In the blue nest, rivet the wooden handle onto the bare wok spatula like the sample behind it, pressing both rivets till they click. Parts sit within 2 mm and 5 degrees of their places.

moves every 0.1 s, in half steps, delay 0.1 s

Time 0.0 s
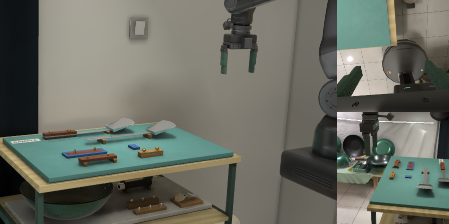C514 R558579723500600500585500553110e617476667

hold
B500505500
B500517500
B500533501
B500547501
B500554501
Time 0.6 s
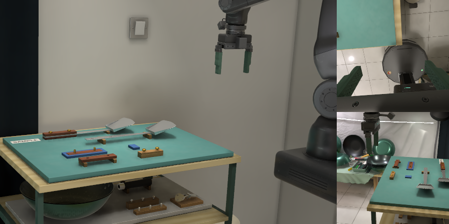C514 R550579718500600500585500553110e611476664

R499500498 B500553501
B500546501
B500534501
B500518501
hold
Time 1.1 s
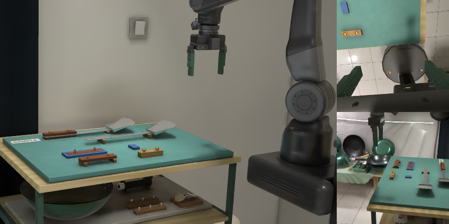C514 R528579704501600500585500553110e589476650

hold
hold
hold
hold
hold
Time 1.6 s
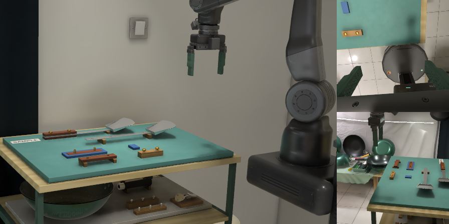C514 R529579705500600500585500553110e588476650

hold
R482508497500484500500
R459520494500466500500
R434532491500456500500
R416540487500452500500
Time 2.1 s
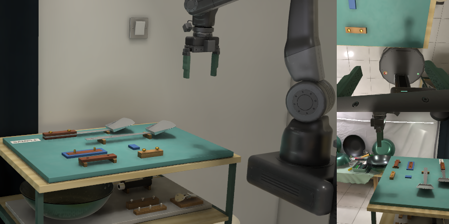C514 R523582704500600500575500566110e585476651

R400546485500450500500
R396550485500446500500
R393552485499444503500
R393550485499444503500
R395550484500444500500
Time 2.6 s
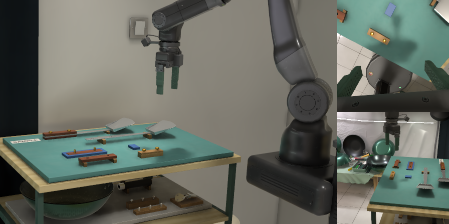C514 R495595700501600500535500594110e562483658

R395550484500442500500
R393550485499444503500
R396548485499446503500
R399548486499446503500
R401546487501448502500
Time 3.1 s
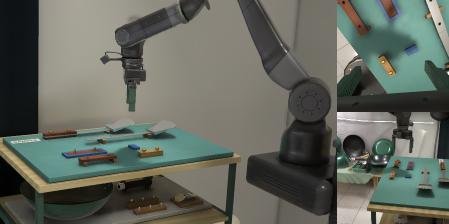C514 R466609696501600500483500599110e537497660

R413540487501454502500
R428532489499458503500
R448522491498470501500
R464516494500484500500
R482508497501494502500
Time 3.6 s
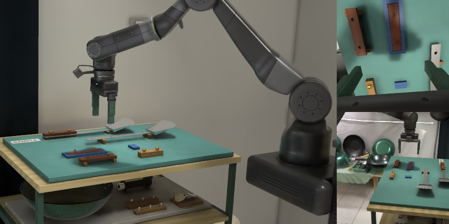C514 R446618693501600499449501586110e520513660

hold
hold
hold
hold
R504496500
hold
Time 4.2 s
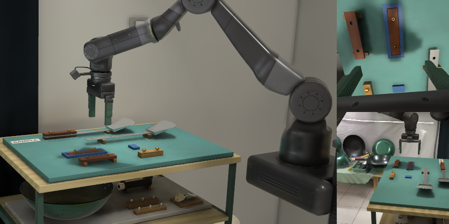C514 R444619693500600500447500585110e518515660

R504496500
hold
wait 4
R516502523500500500460
R530508547500500500460
R543516572500500500460
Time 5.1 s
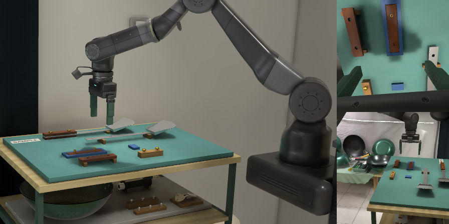C514 R447619696500600500447500585110e519514661

R551520586
R556522594500500500460
R556520597500500500474
R557522596
R557520596
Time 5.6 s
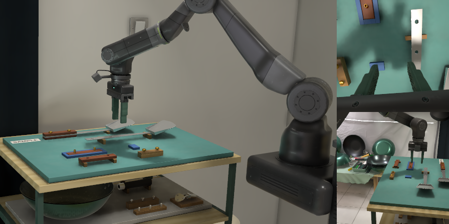C514 R460625720500600499447501585050e523515674

R554520591
R549518582
R538514564
R527508545
R515504521
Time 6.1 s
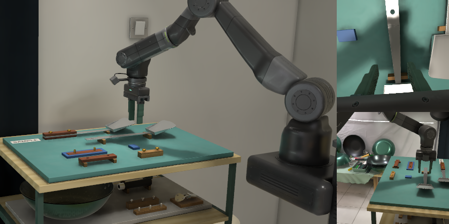C514 R472630741500600499447501585050e526519688

R507500508
hold
hold
R502518499
R502536499
R502546499
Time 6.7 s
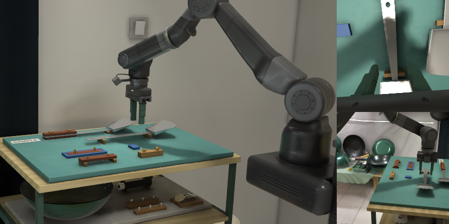C514 R473632743501600500447501585050e526520690

R500542500
R502536499
R502524499501500502500
R503512498
hold
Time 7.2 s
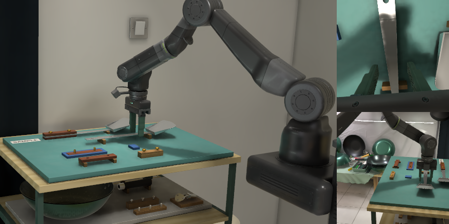C514 R473643743501600500447501585050e523526692

hold
R502498499500500500460
R502498499500500500460
R502498499500500500460
hold
R503498501500500500471
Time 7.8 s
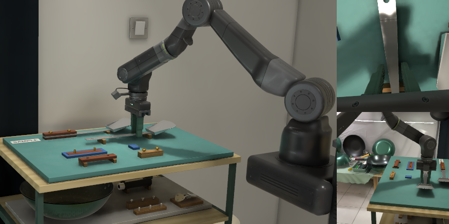C514 R473644743500600500447500585019e523526692

hold
R502494499
R501474495
R499454482
R490458448
R480476412
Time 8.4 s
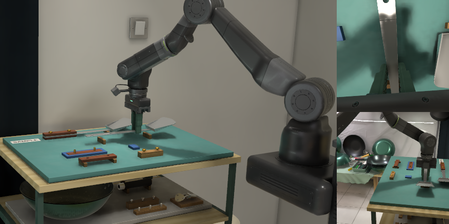C514 R472639742500600500447500585018e524523690

R473490393
R472494391
R475500396
R478504408
R486516438
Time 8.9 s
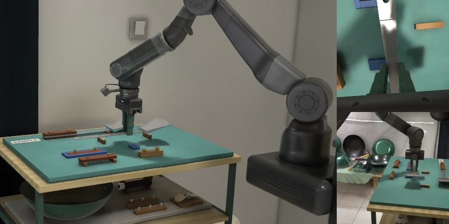C514 R466636715501600500447500585018e522516675

R495524468
R500518488
hold
hold
hold
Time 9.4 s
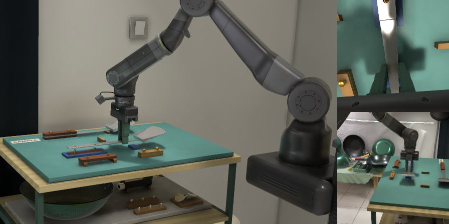C514 R463641707501600500447500585018e519517670

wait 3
R503502501
R503508501
R502512499
R502512499
R502512499
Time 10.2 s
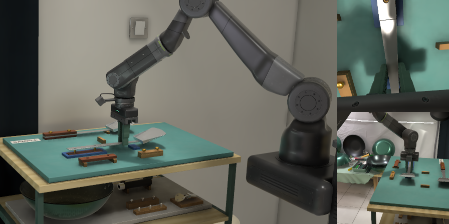C514 R463642707501600500447501585018e518518670

R503512501
R502508499
R502502499
hold
hold
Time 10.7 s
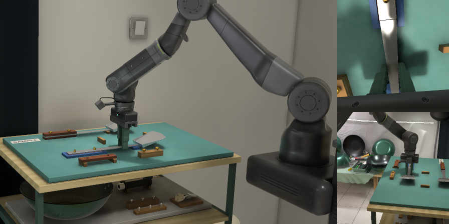C514 R463645707501600500447500585018e517520671

R503500501500500500532
hold
hold
hold
hold
hold
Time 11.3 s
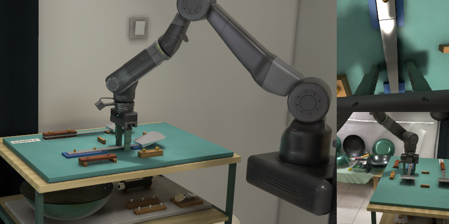C514 R463646707501600500447501585050e517520671

R503486498
R503464498
R496444486
R486436462
R475448435
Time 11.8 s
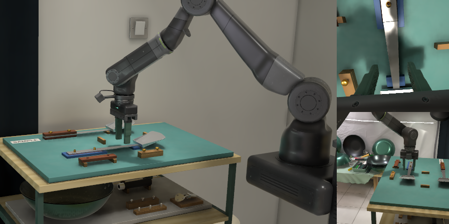C514 R462637705501600500448500585050e520517669

R467474417
R463494408
R461502404
R463502408
R467500413
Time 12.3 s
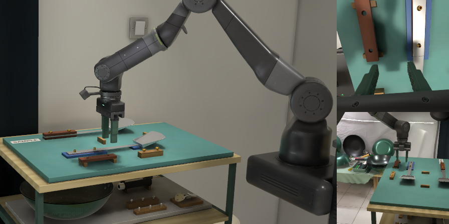C514 R453633682501600500447500585050e518514656

R473500428
R481500449
R489498469
R496498486
hold
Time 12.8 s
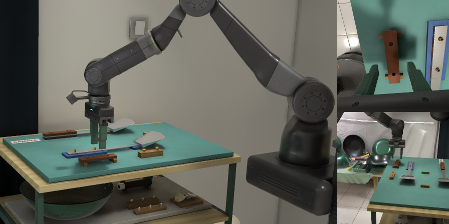C514 R446633667501600500447500585050e516516647

hold
hold
R503514501
R503528501
R503536501
R503532501
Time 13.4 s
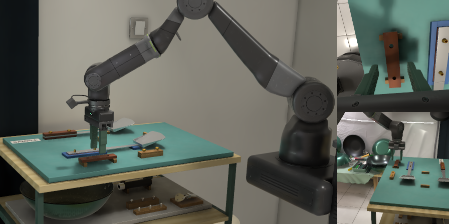C514 R446637667501600500447501585050e514518647

R503526501
R503520501
hold
R502502499
R502498499
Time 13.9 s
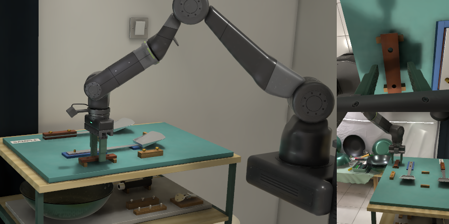C514 R447643667501600500447501585050e512521647

hold
R502498499501500502460
R502498499501500502460
R502498499500500500460
R503498501
R503498501500500500460
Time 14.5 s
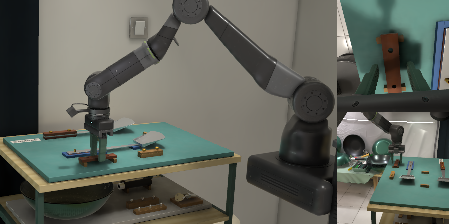C514 R446643667500600500447500585037e512521647

R503498501500500500473
R502494499
R500474504
R494456513
R475462543
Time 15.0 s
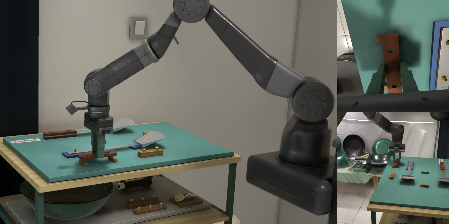C514 R446640668501600500447500585025e512521647

R457480572
R450496584
R455502576
R471512552
R485520530
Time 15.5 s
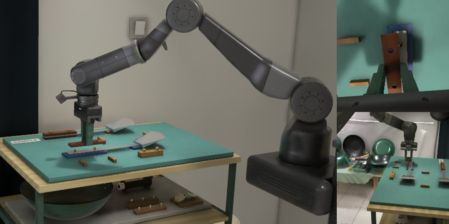C514 R435637686501600500447501585025e508528657

R496516512
hold
hold
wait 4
R503500498
R502504496
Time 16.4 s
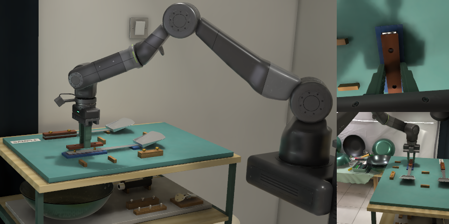C514 R433640689501600500447500585025e506532659

R501508497
R502508499
R503508501
R504510500
hold
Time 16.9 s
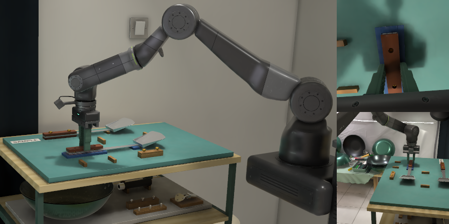C514 R433642688501600500447500585025e506533659

hold
hold
R502498499500500500515
hold
hold
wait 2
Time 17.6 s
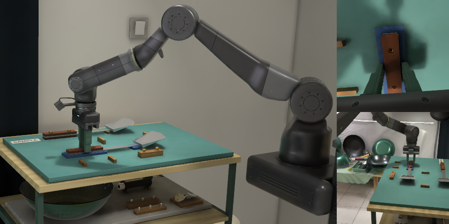C514 R433643688501600500447500585039e505534659

hold
R503486501
R503468501
R514448501
R537438499
R563446500
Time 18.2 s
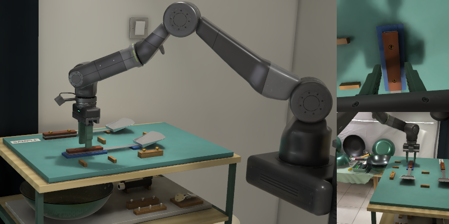C514 R434638688501600500447500585040e508530659

R584472501
R598492500
R600498501
R599498499
R601498498
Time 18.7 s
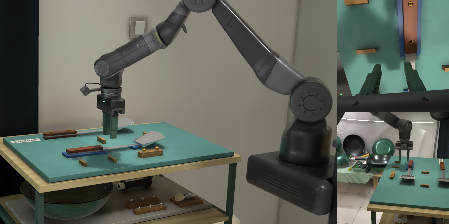C514 R456631689500600500447500585040e520512659

R597498498
R587500502
R568508501
R541518499
R521518499
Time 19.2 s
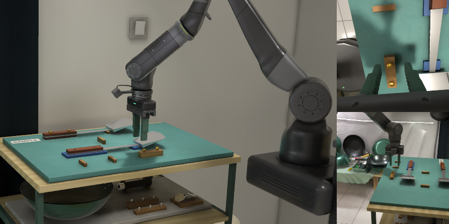C514 R479632689500600500447500585040e531502659

hold
hold
R502498499
hold
hold
R503514501
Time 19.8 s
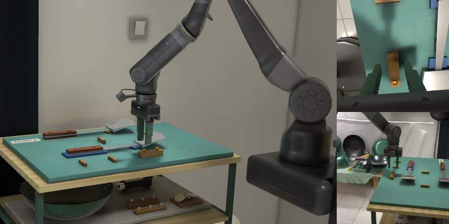C514 R481634688501600500447500585040e530502660

R503530501
R503532501
R504522500
R504510500500500500500
hold
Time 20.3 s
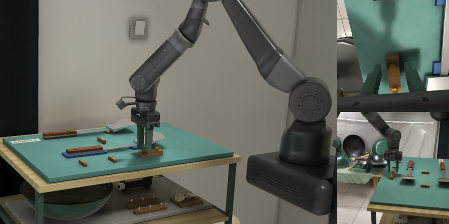C514 R482641689501600500447500585040e527506661

hold
hold
R502498499500500500460
hold
hold
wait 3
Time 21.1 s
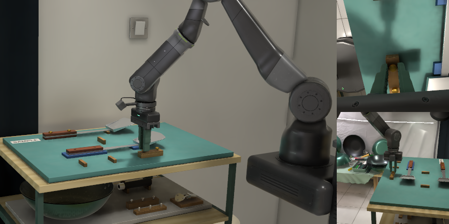C514 R482641689501600500447501585012e527506661

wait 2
R502480499
R497460499
R472454503
R439464506
R415482509
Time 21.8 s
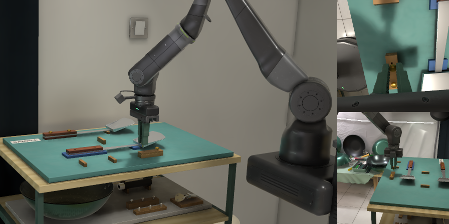C514 R479634689501600500447500585011e529504660

R406494510
R403498509
R404498511
R410500509
R423502508
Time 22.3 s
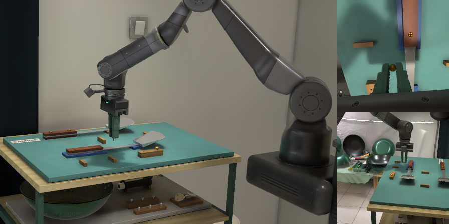C514 R454632692502600500447501585011e518515661

R448510506500500500500
R472516503
R491512501
hold
R502498499
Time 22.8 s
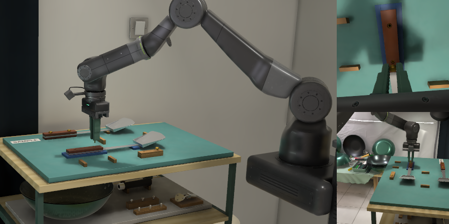C514 R441635693502600500447501585011e511525661

hold
R502500499
R503506498
R503512498
R502514499
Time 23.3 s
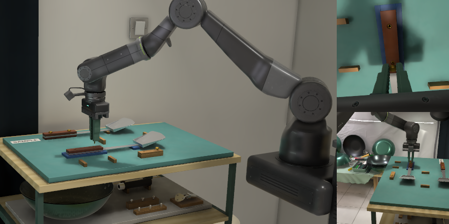C514 R441636693502600500447501585011e511526661

R503512501
R503510501
R504510500
R502508499
R502506499
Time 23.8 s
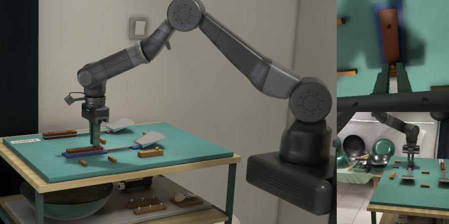C514 R441640693502600500447501585011e509528662

hold
hold
R502500499500500500529
hold
hold
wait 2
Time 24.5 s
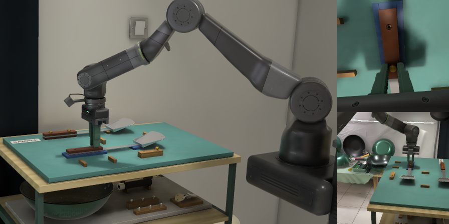C514 R441641693502600500447501585026e509528662

R504496500500500500500
R504492500
R503476501
R507458500
R535452500
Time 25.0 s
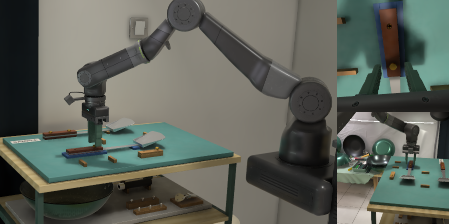C514 R441638693502600500447501585040e510528662

R567456502
R588472503
R598490504
R601498505501500502500
R601498505
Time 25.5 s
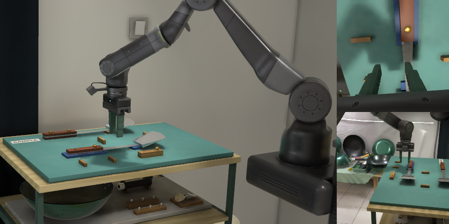C514 R461631694502600500447501585040e521513662

R603498504
R600500503
R593500503
R581504503
R557512501498500501500
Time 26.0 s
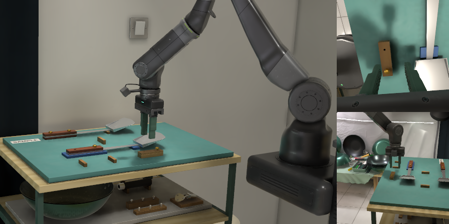C514 R486631695501600500447500585040e533501663

R533520501
R514514501
hold
hold
R502514499
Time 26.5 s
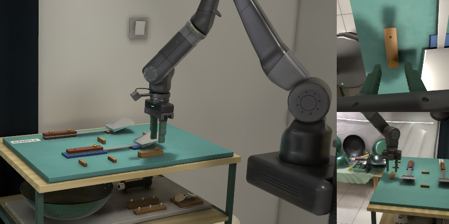C514 R492634695500600499448501585040e535500664

R502530499
R502532499
R503522501
R504510500
hold
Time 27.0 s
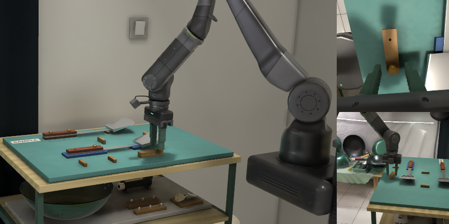C514 R492641695500600499447501585040e531503665

R502498499
hold
hold
hold
R503498501500500500460
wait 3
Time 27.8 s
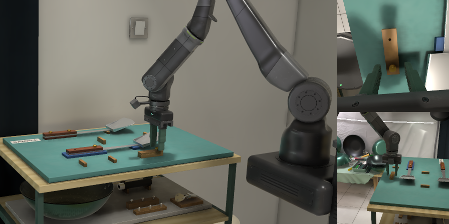C514 R492641695500600499447501585034e531503665

hold
hold
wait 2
R502478499
R496458498
R468454493
